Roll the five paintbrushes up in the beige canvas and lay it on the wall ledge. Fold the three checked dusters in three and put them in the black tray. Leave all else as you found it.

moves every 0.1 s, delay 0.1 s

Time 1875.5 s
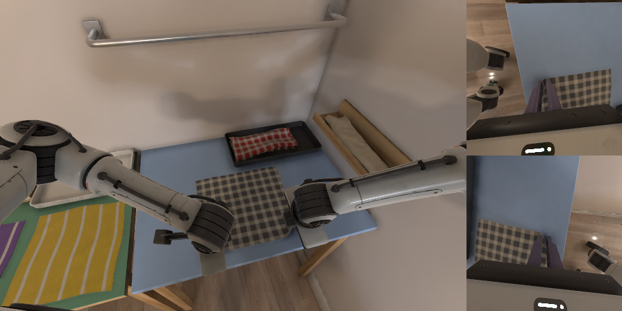C548 R545646313515595526524522405012e595538286 L481646297486597519476478595012e422560306 E508548

R500499499500500500523 L500499499500500500523
R500499499
R500499499500500500522 L501499499500500500534
hold
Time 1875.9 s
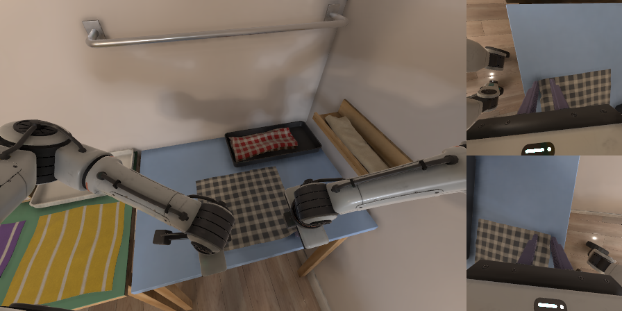C548 R545645313515595526524522405044e595537286 L481645297486597519476478595041e422560306 E508548

R500499499 L500499499
R500498499 L500499499
R500497500 L500497500
R500496500 L500495500
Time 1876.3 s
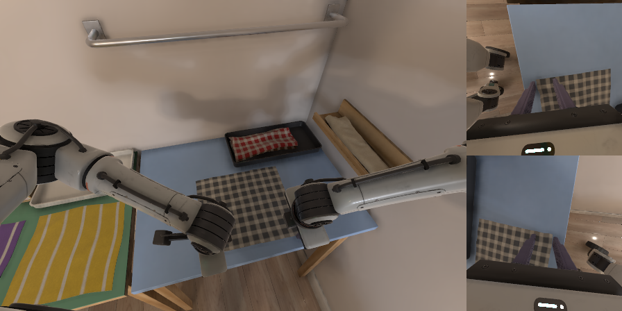C548 R545645312515595526524522405045e596537286 L481645297486597519476478595046e422560306 E508548

R500494500 L500493500
R500491500 L500492500
R500490500 L500491501
R499490500500502500500 L499490502500501500500
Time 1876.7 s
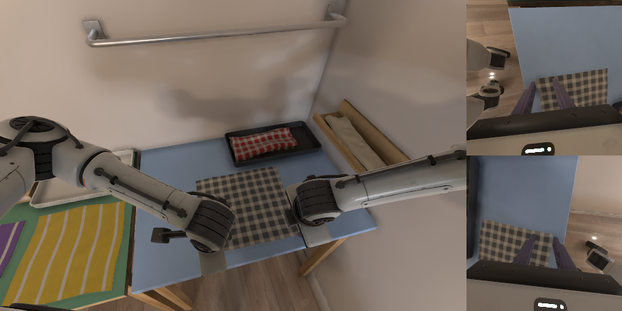C548 R545641312515595526524522405045e596535285 L481642297486597519476478595046e421559306 E508548

R496491499500504500500 L498491505499504500500
R493493499499507500500 L497492509498507500500
R490494499499510501497 L496493513498510499497
R487494498499512502500 L495494517497512499500
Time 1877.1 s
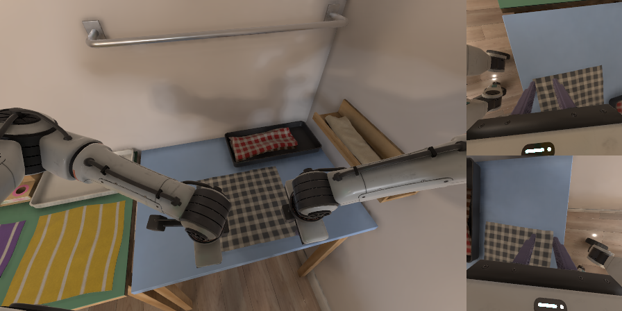C548 R543638312516596524516522404045e595534286 L480638300488597519484479597046e419555306 E508548

R485495498498514502500 L495495519497514499500
R485495498498514501500 L494495520497515499500
R485495497498514501497e484499507 L494495520497515498500
R485495497498515502500 L494495520496514498500
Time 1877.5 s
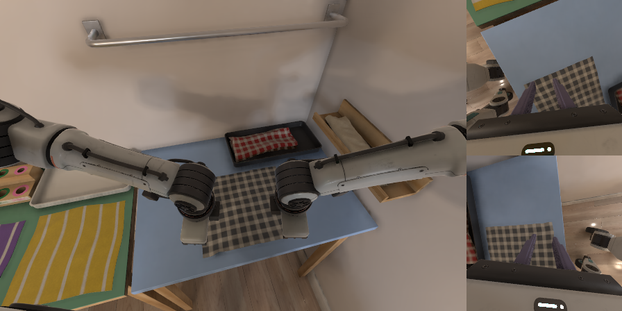C548 R536635311519597518495519402039e590535288 L478635308493598516505484599046e411550305 E508548

R485495498499515502500 L494495520496514499500
R485496498498514501500 L494495520497515499495
R485495498498514501497 L494495520497515499494
R485495498498514502500 L494495520497515499500
